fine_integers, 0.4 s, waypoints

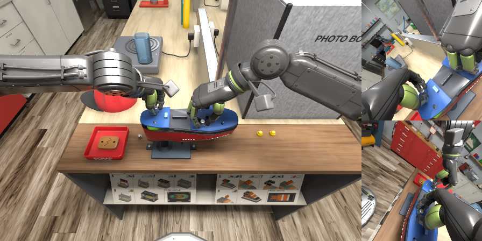R 414 -63 1005, 0 3 -100, 10 99 3, 10, tips 13 35 124, 25 59 125, 5 60 125, -10 40 61, -21 40 56. L 467 74 1005, 2 -1 -100, -96 28 -2, 11, tips 17 -34 124, 24 -60 126, 5 -58 125, -10 -41 61, -21 -39 56. Base. Head 0 50. Camera 99 0 1388, 64 0 -77, 0 -100 0
41412,-6326,100496,1641,31357,490,966,1298,3469,12398,2492,5919,12533,540,5952,12527,-989,4036,6133,-2108,4013,5559,46660,7424,100493,-18726,25085,-285,1069,1691,-3356,12393,2397,-6015,12563,518,-5836,12483,-965,-4060,6111,-2055,-3903,5555,0,0,0,-9,8724

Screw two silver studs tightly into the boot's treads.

41295,-6307,100275,11588,29100,533,0,1797,5062,11876,2243,4951,12186,533,5097,12160,-986,4130,5764,-2131,4109,5293,46747,7573,100484,-9834,29861,-463,88,1491,-4756,11893,2263,-5079,12246,527,-5086,12145,-957,-4149,5683,-2052,-3906,5246,6,22,1,-4,8722
